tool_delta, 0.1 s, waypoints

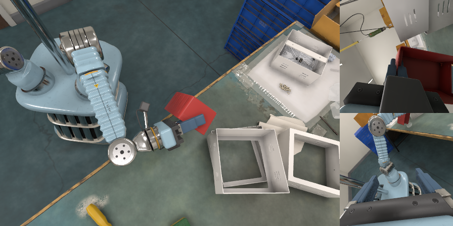R -580 461 262, 81 50 30, 13 35 -93, 94. L 106 501 202, 91 1 42, -25 82 52, 7. Camera 680, 4 92 40, 100 -5 0

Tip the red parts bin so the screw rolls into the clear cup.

R499500500500500500500 L502500497502498503493
